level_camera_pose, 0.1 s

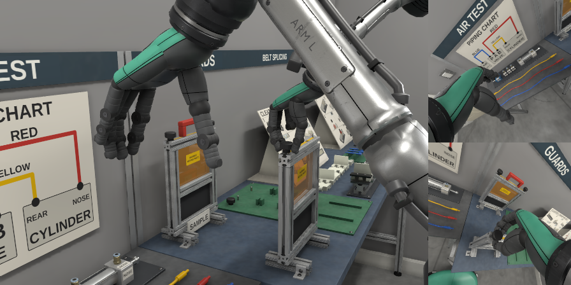R 144 186 804, -1 100 0, -64 0 77, 17, tips 14 28 124, 24 63 125, 6 59 125, -10 43 56, -22 42 51. L -54 105 440, 0 100 0, 85 0 -52, 96, tips 15 12 123, 21 -106 124, 4 -106 125, -13 -107 122, -28 -104 102. Base. Camera 465, 0 21 98, 100 2 0
R536546451499600500436500577017t500500500i500500500m500500500r500500500l500500500 L487526360500600500585500448096t500500500i500500500m500500500r500500500l500500500 B500500500

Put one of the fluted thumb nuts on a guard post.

R536547451500600501483499599002t503511498i500495498m500496498r500499500l501500501 L486526360500600500585500448096
